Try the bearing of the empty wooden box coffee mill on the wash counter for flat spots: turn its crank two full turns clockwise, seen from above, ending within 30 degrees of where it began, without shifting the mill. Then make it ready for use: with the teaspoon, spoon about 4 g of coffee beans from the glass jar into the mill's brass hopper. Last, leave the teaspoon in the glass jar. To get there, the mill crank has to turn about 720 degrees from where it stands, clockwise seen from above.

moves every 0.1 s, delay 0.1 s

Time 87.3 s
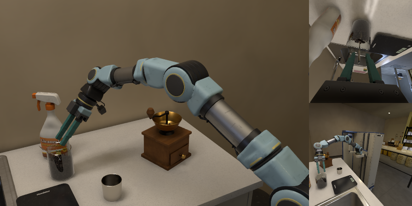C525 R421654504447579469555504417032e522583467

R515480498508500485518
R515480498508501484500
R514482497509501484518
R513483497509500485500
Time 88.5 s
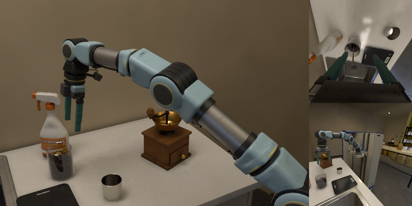C525 R433638503487599493555501417079e513582455

hold
hold
hold
hold
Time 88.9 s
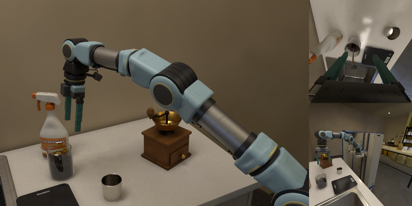C525 R433638503487599493555501417079e513582455

hold
hold
hold
hold
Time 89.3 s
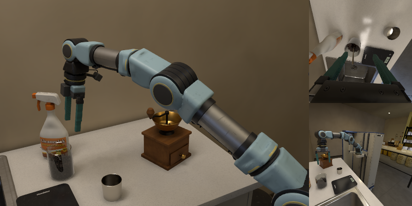C525 R433638503487599493555501417079e513582455

hold
hold
hold
hold
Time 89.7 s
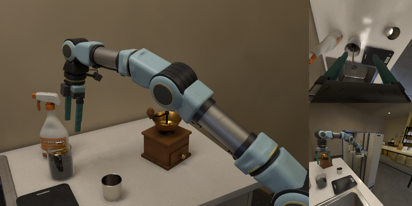C525 R433638503487599493555501417079e513582455

done
